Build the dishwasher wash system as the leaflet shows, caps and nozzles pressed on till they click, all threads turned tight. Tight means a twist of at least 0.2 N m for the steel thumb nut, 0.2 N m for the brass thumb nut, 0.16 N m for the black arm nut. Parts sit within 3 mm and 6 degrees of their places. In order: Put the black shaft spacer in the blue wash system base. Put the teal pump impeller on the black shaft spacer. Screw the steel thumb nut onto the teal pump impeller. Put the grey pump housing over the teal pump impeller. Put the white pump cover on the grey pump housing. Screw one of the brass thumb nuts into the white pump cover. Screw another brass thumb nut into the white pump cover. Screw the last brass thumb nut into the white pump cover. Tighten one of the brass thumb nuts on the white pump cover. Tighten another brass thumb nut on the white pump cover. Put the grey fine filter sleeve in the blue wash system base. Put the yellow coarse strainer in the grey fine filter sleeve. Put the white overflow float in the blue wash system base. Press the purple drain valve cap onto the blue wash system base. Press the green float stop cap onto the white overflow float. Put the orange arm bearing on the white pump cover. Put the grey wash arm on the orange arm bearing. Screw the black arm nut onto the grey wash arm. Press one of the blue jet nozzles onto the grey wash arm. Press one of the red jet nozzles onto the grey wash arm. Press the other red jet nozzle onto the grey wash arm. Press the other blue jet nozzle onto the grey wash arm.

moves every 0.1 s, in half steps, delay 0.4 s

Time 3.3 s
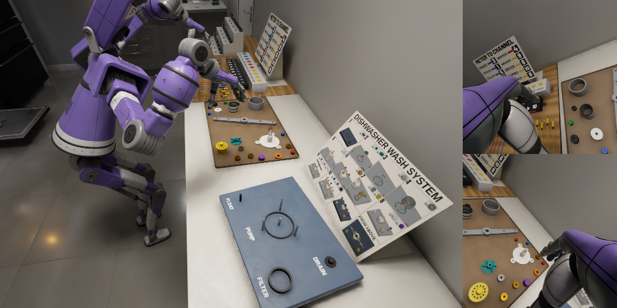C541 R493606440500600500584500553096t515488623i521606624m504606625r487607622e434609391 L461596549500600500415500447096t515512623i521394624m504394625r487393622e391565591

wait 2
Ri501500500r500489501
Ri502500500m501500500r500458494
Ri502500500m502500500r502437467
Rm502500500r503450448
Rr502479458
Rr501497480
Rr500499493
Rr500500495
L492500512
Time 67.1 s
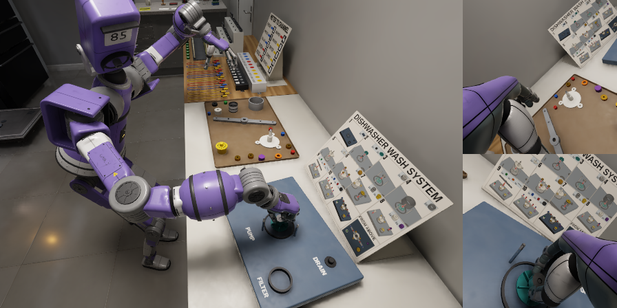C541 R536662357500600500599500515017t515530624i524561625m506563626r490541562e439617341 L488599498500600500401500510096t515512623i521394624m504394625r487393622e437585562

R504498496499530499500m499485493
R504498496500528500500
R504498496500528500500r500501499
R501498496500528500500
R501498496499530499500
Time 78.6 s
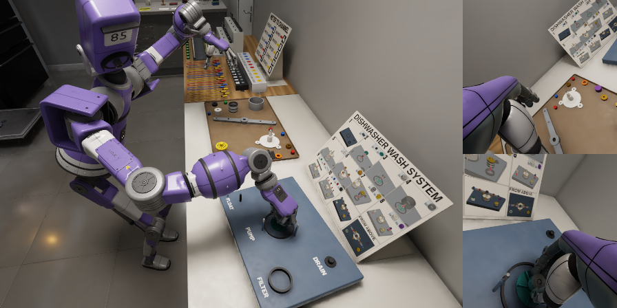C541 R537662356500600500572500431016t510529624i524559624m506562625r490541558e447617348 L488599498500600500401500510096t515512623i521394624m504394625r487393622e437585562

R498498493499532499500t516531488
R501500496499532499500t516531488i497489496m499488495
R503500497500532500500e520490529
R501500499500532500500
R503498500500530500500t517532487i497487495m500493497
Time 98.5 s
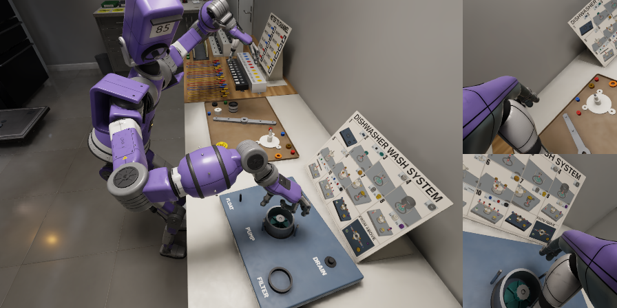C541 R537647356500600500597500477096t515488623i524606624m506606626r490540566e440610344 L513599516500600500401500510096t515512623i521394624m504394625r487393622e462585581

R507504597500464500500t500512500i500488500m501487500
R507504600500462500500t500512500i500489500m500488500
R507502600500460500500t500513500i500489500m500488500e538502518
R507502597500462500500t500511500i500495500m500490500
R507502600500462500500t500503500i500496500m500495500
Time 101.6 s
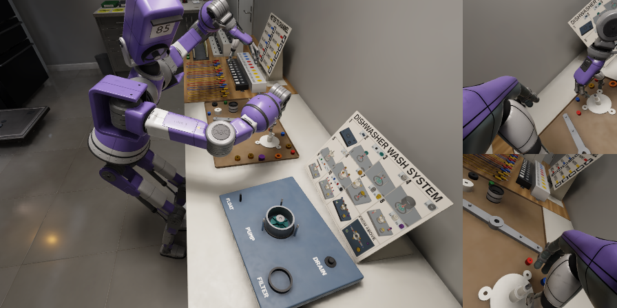C541 R545655475500600500522500597039t515520624i524574625m507574625r490540566e490618401 L513599516500600500401500510096t515512623i521394624m504394625r487393622e462585581

R500530500
R500516500
hold
hold
Rt500503500i500497500m500498500
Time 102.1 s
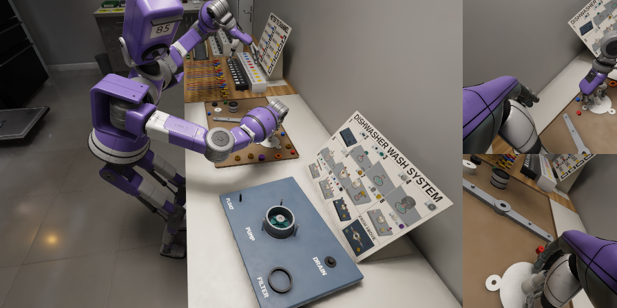C541 R545671475500600500522500597039t515520624i524574625m507574625r490540566e488626402 L513599516500600500401500510096t515512623i521394624m504394625r487393622e462585581

Rt500505500i500495500m500495500
Ri500495500
Rt500504500i500495500m500495500
Rt500503500i500495500m500495500
Rt500503500i500495500m500495500
Rt500504500i500495500m500495500
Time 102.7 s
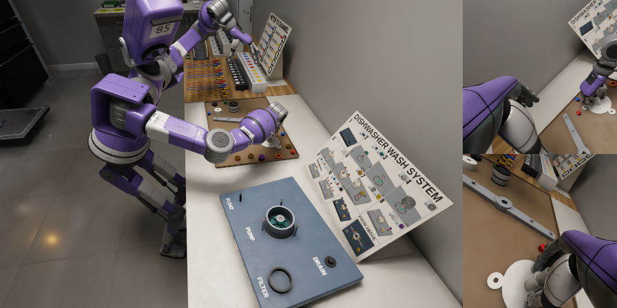C541 R545673475500600500522500597032t515523624i524570625m506571625r490540566e487627402 L513599516500600500401500510096t515512623i521394624m504394625r487393622e462585581

Rt500504500i500495500m500495500
Rt500504500i500495500m500495500
Rt500499500i500500499m500495500
Rt500504499i499497499m500499499
Rt501511497i499495498m500498498r500500497
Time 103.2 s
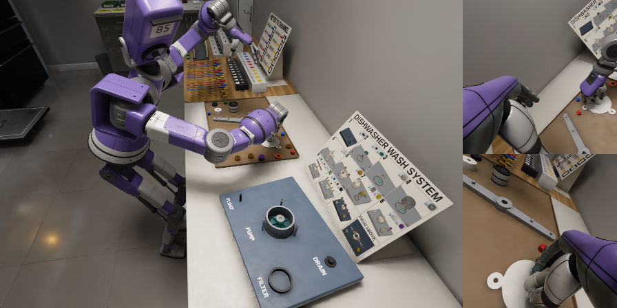C541 R545673475500600500522500597020t515528624i524563626m506563625r490540566e487627402 L513599516500600500401500510096t515512623i521394624m504394625r487393622e462585581

Rt501512497m500498498
Rm499497499r500500497
Ri499494499m499496499r500500497
R500496500r500500497
R500488497t501511497m500496498r500500497
R498476487500506500500i499494498r500501497
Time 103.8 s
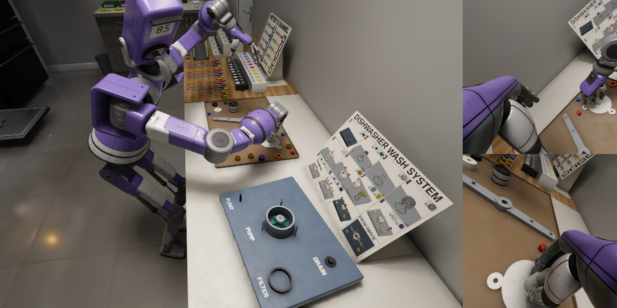C541 R545673475500600500522500597017t515529624i524562625m507561625r490540564e487627402 L513599516500600500401500510096t515512623i521394624m504394625r487393622e462585581

R497466473500514500500i499493498m500496498
R496466451500524500500t501511497r500501497
R496472432500532500500t501513496i498492497m500495498
R494476422501536501500t501514496r500501498
R494478420501538501500e470486425
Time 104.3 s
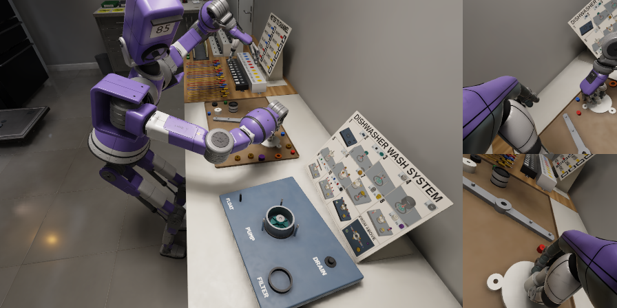C541 R545669473500600500525500597017t515529624i524562626m506561625r490541559e487625398 L513599516500600500401500510096t515512623i521394624m504394625r487393622e462585581

R494478422499536501500r500501499
R494476422499536501500
R494476420500538500500
R494478420500538500500
R494478420500538500500
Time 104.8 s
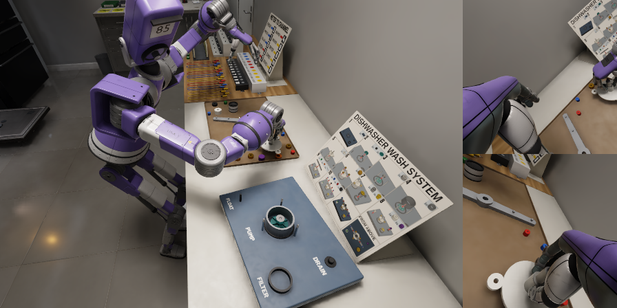C541 R543662454500600500554500584016t515530624i524562625m506561625r490542556e480622379 L513599516500600500401500510096t515512623i521394624m504394625r487393622e462585581

R494476422500536500500
R494478422499536501500e465480458
R496476421499538501500e465478461
R494476420500538500500e463482464
R494476420500538500500e463484467
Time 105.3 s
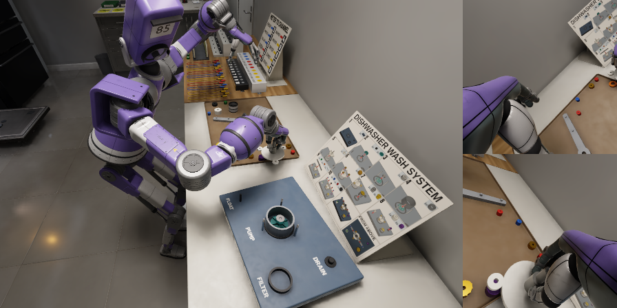C541 R542656432501600500580499560016t515530624i524562625m506561625r490543555e469619364 L513599516500600500401500510096t515512623i521394624m504394625r487393622e462585581

R493478421500536500500e467482471
R494478422499536501500
R496476421499538501500
R494476422500536500500
R494478422500536500500
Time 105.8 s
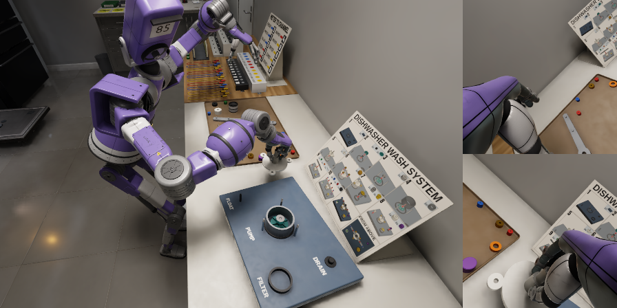C541 R540650413500600500595500532016t515530624i524562625m506561625r490543555e461615356 L513599516500600500401500510096t515512623i521394624m504394625r487393622e462585581

R494478420500538500500
R494476420497538500500
R494476422497538500500
R496476424500538500500
R494478420500538500500e484484491
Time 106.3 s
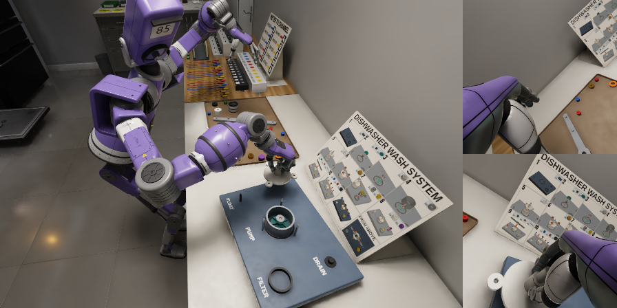C541 R538644390500600501600500495016t515530624i524562625m506561625r490543555e452611349 L513599516500600500401500510096t515512623i521394624m504394625r487393622e462585581

R494480422500536500500e485484492
R494486425500534500500e487488494
R495500442499528501500
R498512458497520500500
R499512477499510499500
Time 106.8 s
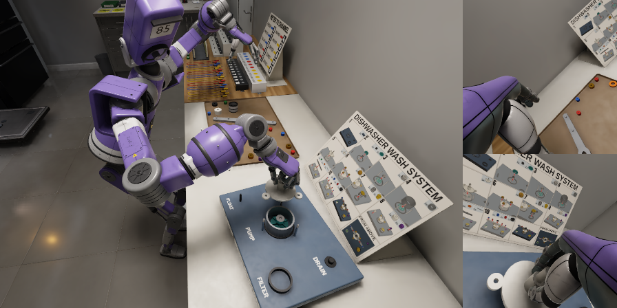C541 R537637368500600500592500460016t515530624i524562625m506561625r490543555e447607347 L513599516500600500401500510096t515512623i521394624m504394625r487393622e462585581

R498504493500504500500
hold
hold
R504522501500498500500
R507540501500496500500
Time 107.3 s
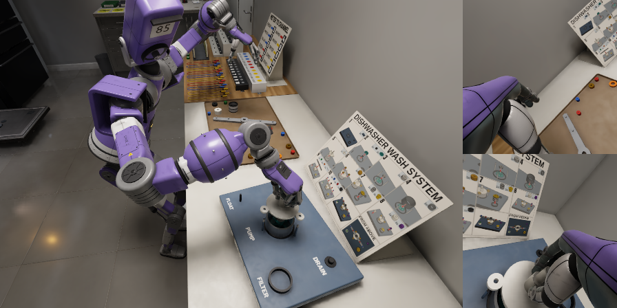C541 R536638356500600500582500443016t515530624i524562625m506561625r490543555e445607346 L513599516500600500401500510096t515512623i521394624m504394625r487393622e462585581

R504544498500496500500
R501532499
R500522500
R500514500
R500510500
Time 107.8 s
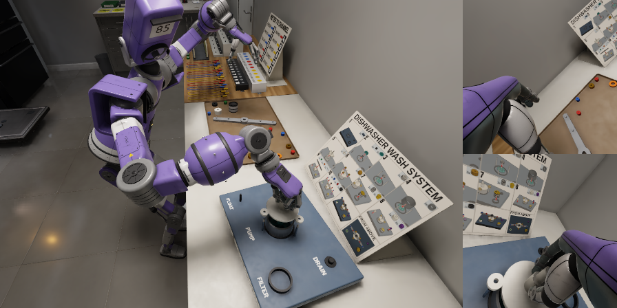C541 R537644356500600500583500444016t515530624i524562625m506561625r490543555e445609346 L513599516500600500401500510096t515512623i521394624m504394625r487393622e462585581

R500510500
hold
hold
hold
R500510500
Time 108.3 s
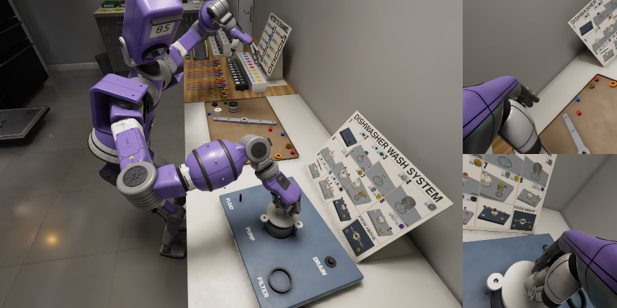C541 R537649356500600500583500445016t515530624i524562625m506561625r490543555e445611346 L513599516500600500401500510096t515512623i521394624m504394625r487393622e462585581

R500522500
R500520500
R500510500
hold
hold
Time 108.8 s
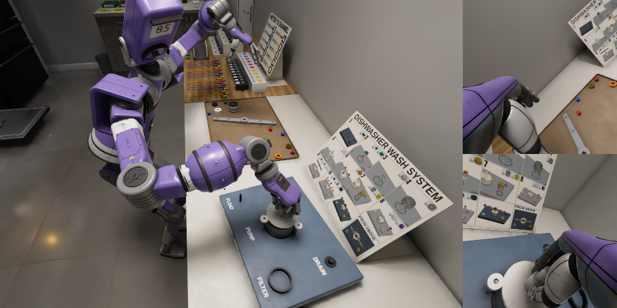C541 R537650356500600500583500445016t515530624i524562625m506561625r490543555e444611346 L513599516500600500401500510096t515512623i521394624m504394625r487393622e462585581

Rt501510497i499494498m500496498
Rt500504499i500498499m500499499
Rt500499500i500501500m500501500
Rt500499500i500502500m500502500
Rt500499500i500502500m500502500
Rt500498500i500503500m500503500
Rt501495500i500507500m500507500r500499502
Rt501491500i500510500m500510500r500499505
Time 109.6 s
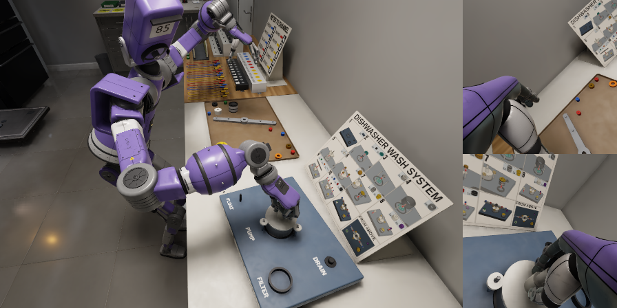C541 R537653356500600500583500445020t514527624i524563625m506562625r490543555e444612346 L513599516500600500401500510096t515512623i521394624m504394625r487393622e462585581

Rt501494500m500508501r500499506
Rm500505501r500499506
Rr500499505
Rr500499504
R500494500
R500474500
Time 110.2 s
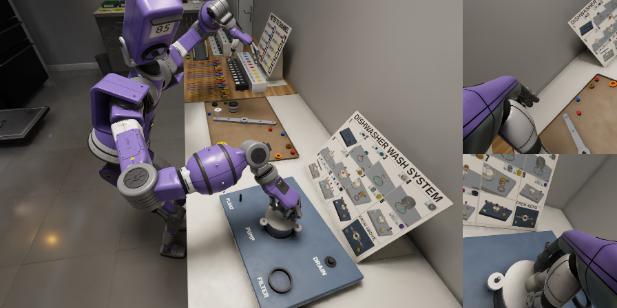C541 R537653356500600500583500445038t515520624i524573625m506573625r490541561e444612346 L513599516500600500401500510096t515512623i521394624m504394625r487393622e462585581

R499452501
R496428507500498500500
R494416519
R484444550500496500500e507480501
R472482582500492500500e504490501
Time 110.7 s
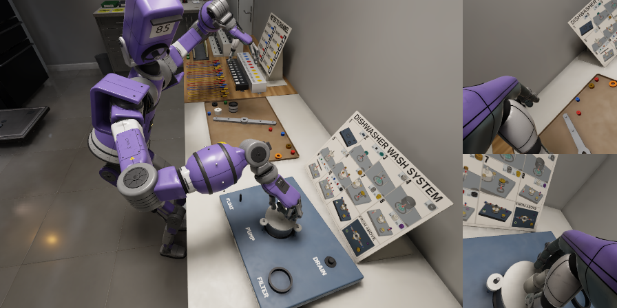C541 R537649356500600500583500445039t515519624i524574625m506574625r490540566e445611346 L513599516500600500401500510096t515512623i521394624m504394625r487393622e462585581

R464512597499490501500e506504503
R467526597500492500500e515510508
R476532599501492501500e523516513
R485532601501490501500e538514521
R490534604501490501500
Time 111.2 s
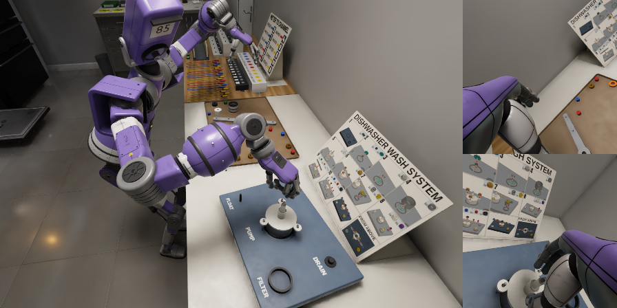C541 R533636366501600500585499448039t515519624i524574625m506574625r490540566e446607346 L513599516500600500401500510096t515512623i521394624m504394625r487393622e462585581

R494532602500490500500
R489530603500492500500
R483532603501492501500
R476534599501492501500
R470534599500492500500e548522548
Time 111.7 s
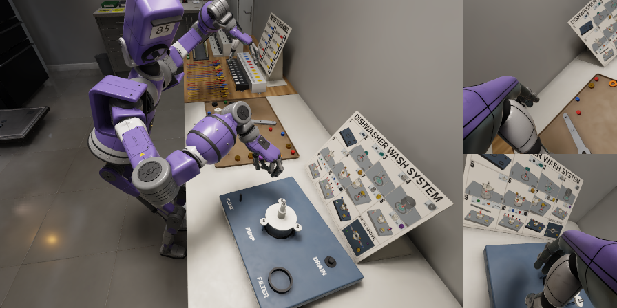C541 R527644394500600500589499455039t515519624i524574625m506574625r490540566e454611350 L513599516500600500401500510096t515512623i521394624m504394625r487393622e462586581

R461530594500492500500
R454530590500492500500
R447534587501492501500e540506549
R446534575501492501500e539478546
R452530557500494500500e533476538
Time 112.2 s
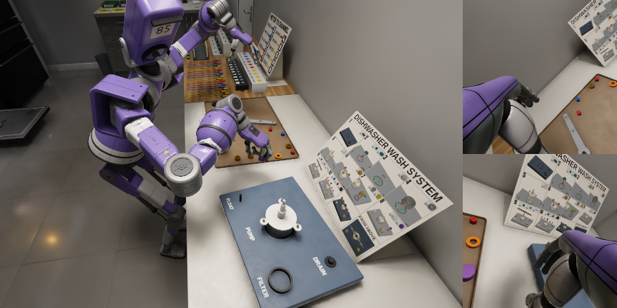C541 R521653423501600500593499463039t515519624i524574625m506574625r490540566e470619365 L513599516500600500401500510096t515512623i521394624m504394625r487393622e462585581

R460526539499496501500e524486530
R478514518e512490513
Re503496505
hold
hold
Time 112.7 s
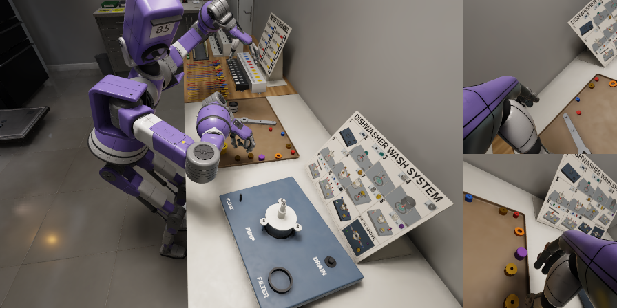C541 R508662443501600500595499469039t515519624i524574625m506574625r490540566e480617376 L513599516500600500401500510096t515512623i521394624m504394625r487393622e462585581

R500528500t500502500i500498500m500499500
R500556500t500506500m500497499
R499562499t500502500m500499500
R499548499t500506499i500497500m500496499
R497536500t500498500i500500501m500501500e496514499
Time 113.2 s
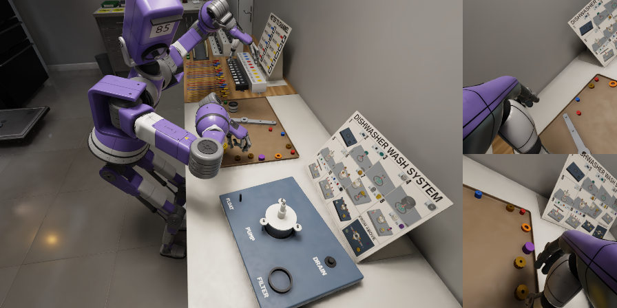C541 R506663445500600500595500469039t515519624i524574625m506574625r490540566e480618377 L513599516500600500401500510096t515512623i521394624m504394625r487393622e462585581

R500524500i500501500m500501500e499506499
R501510501
hold
hold
Rt500502500i500498500m500498500
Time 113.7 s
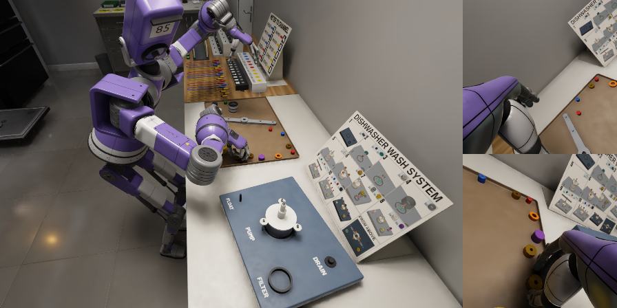C541 R506677445500600500595500469033t515524624i524571626m506571625r490540566e478624377 L513599516500600500401500510096t515512623i521394624m504394625r487393622e462585581

Rt500504500i500496500m500496500
Ri500496500m500496500
R500502500t500503500i500496500m500496500
Rt500503500i500496500m500496500
Ri500496500m500496500
Rt500503500i500495500m500496500
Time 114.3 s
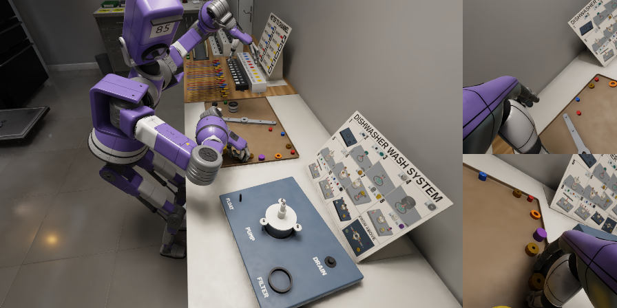C541 R506678445500600500595500469032t515523624i524571625m506570625r490540566e478624377 L513599516500600500401500510096t515512623i521394624m504394625r487393622e462585581

Rt500504500i500495500m500496500
Ri500495500m500496500
Rt500502500i500495500m500498500
Ri500499500m500499500
Rt500508498i499498499m500498499r500500499
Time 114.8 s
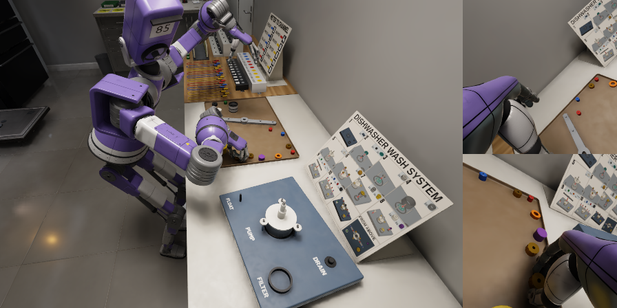C541 R506678445500600500595500469022t515527624i524563625m506564625r490540566e478624377 L513599516500600500401500510096t515512623i521394624m504394625r487393622e462585581

Rt501513497i499496498m500495498r500500497
Rt501514496i499495498
Ri499493498m500494498r500500497
Rt501513497r500500497
Rm500493497
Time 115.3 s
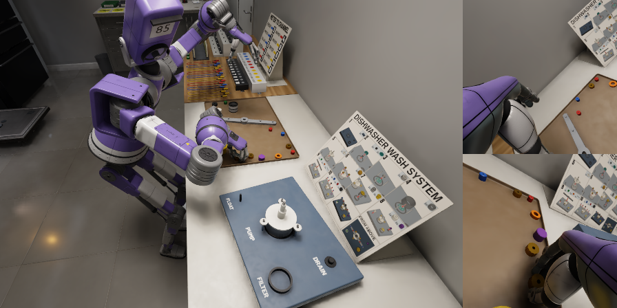C541 R506678445500600500595500469018t515528624i524561625m506562625r490540565e478624377 L513599516500600500401500510096t515512623i521394624m504394625r487393622e462585581

R500496500r500500497
R501490499
R512474489r500501497
R523462477500502500500
R540456455500504500500
